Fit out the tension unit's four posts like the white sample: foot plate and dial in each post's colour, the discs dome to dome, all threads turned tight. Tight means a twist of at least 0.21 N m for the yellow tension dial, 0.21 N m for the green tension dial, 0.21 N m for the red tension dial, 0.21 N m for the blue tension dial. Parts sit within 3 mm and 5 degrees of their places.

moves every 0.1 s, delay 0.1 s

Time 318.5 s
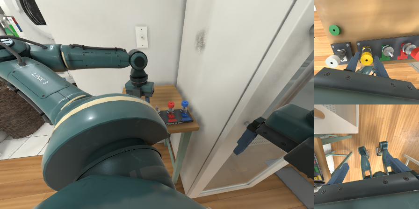C536 R555557272501600500542500409110e597514213 L484579352500600500600500491043e417516319 E565536

L500500500500443500500e505484495
L501500500500443500500e501497499
L500500500500443500500e500499500
L500500501500442500500
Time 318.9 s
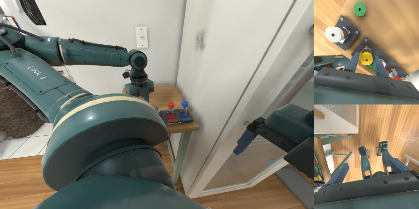C536 R554557272501600500542500409110e597514213 L484579352500600500574501567043e419512318 E565536

L500500500500443500500
L500500500500446500500e507484494
L500500499500466500500
L500500500500486500500
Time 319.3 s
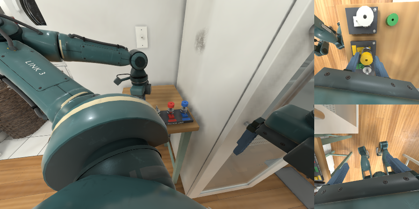C536 R555557272501600500542499409110e597514213 L484579352500600499502501600043e421506316 E565536

hold
hold
L500500500500501500492
hold
